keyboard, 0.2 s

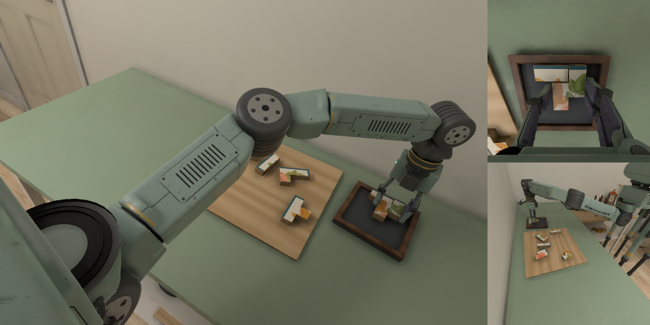R 418 539 463, 0 100 0, 80 0 -60, 55. Base. Camera 581, 6 68 73, 100 -9 0

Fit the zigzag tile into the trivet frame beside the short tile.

> f3 x5
